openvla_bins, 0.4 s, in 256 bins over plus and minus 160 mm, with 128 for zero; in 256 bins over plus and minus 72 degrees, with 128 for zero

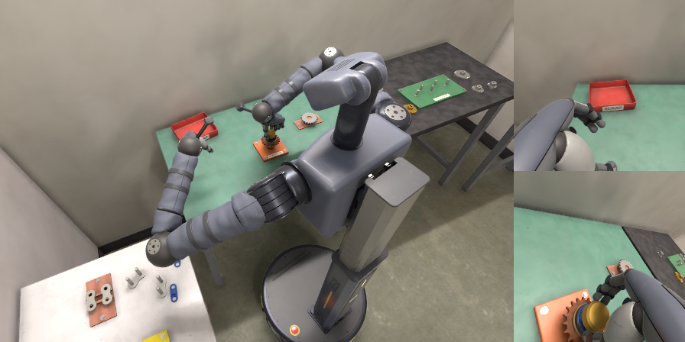R 57 -164 1326, 2 63 78, 46 -70 55, 42, tips 15 18 125, 24 75 126, 6 75 126, -10 40 66, -21 39 59. L -197 -96 1181, 39 23 89, 72 53 -45, 50, tips 15 -15 124, 24 -79 126, 7 -80 125, -10 -40 66, -21 -39 60. Base. Camera 1031, -3 -63 -78

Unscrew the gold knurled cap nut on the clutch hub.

129 128 127 129 136 137 59 128 134 127 127 126 127 127 126 127 128 128 126 128 128 128 128 128 128 128 128 128 132 128 128 128 128 128 128 128 128 128 128 128 128 128 128 128 128 128 128
